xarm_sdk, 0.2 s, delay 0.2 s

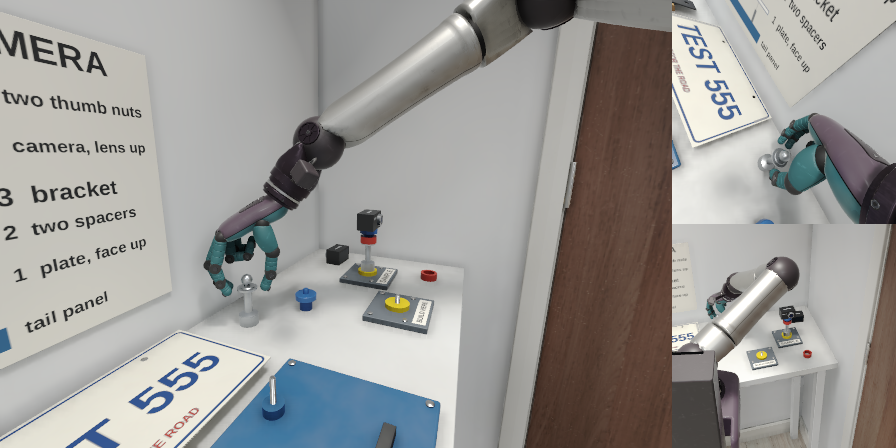R 606 -11 66, 0 0 -100, 71 70 0, 40, tips 15 19 124, 23 74 126, 6 75 125, -10 40 66, -22 39 60. Base. Camera 241 272 259, 56 -80 -22, -82 -58 1
arm.set_servo_cartesian([605.6, -10.7, 65.5, -179.8, 0.0, 134.6])
arm.set_gripper_position(354)
arm.move_thumb(15.0, 19.3, 124.1)
arm.move_index(23.4, 74.1, 125.7)
arm.move_middle(6.2, 74.5, 125.1)
arm.move_ring(-9.8, 40.0, 66.2)
arm.move_little(-21.6, 38.9, 59.8)
base.move(0.0, 0.0, 0.0)

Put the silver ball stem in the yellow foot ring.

arm.set_servo_cartesian([605.8, -10.8, 65.7, -179.8, 0.0, 134.6])
arm.set_gripper_position(222)
arm.move_thumb(15.1, 25.8, 124.0)
arm.move_index(23.4, 64.9, 125.7)
arm.move_middle(6.2, 65.8, 125.0)
arm.move_ring(-9.6, 40.1, 66.0)
arm.move_little(-21.3, 38.9, 60.4)
